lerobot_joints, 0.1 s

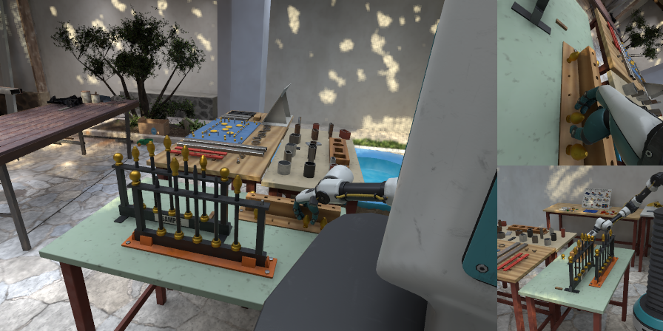R joints -9 42 74 29 -33 5, 361 -588 43, -4 -20 -98, 98 -17 -1, 32, tips 15 22 124, 24 70 125, 6 70 125, -10 40 66, -21 39 59. Torso joints 443. Base. Camera 57 250 585, 51 -77 -38, -82 -57 4
{"j1.pos": -8.6, "j2.pos": 42.3, "j3.pos": 73.6, "j4.pos": 29.1, "j5.pos": -32.9, "j6.pos": 4.9, "grip.pos": 34, "thumb_x.pos": 14.9, "thumb_y.pos": 22.5, "thumb_z.pos": 124.4, "index_x.pos": 24.1, "index_y.pos": 69.9, "index_z.pos": 125.4, "middle_x.pos": 6.1, "middle_y.pos": 69.6, "middle_z.pos": 125.1, "ring_x.pos": -9.9, "ring_y.pos": 39.9, "ring_z.pos": 66.0, "little_x.pos": -21.2, "little_y.pos": 38.8, "little_z.pos": 59.4, "t1.pos": 443.5, "forward.pos": 0.0, "left.pos": 0.0, "turn_left.pos": 0.0}

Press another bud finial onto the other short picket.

{"j1.pos": -8.3, "j2.pos": 42.0, "j3.pos": 73.1, "j4.pos": 28.9, "j5.pos": -32.6, "j6.pos": 4.6, "grip.pos": 26, "thumb_x.pos": 14.9, "thumb_y.pos": 26.5, "thumb_z.pos": 124.4, "index_x.pos": 24.1, "index_y.pos": 64.9, "index_z.pos": 125.4, "middle_x.pos": 6.1, "middle_y.pos": 64.6, "middle_z.pos": 125.1, "ring_x.pos": -10.0, "ring_y.pos": 40.0, "ring_z.pos": 65.7, "little_x.pos": -20.9, "little_y.pos": 38.8, "little_z.pos": 59.4, "t1.pos": 443.5, "forward.pos": 0.2, "left.pos": 0.0, "turn_left.pos": 0.0}
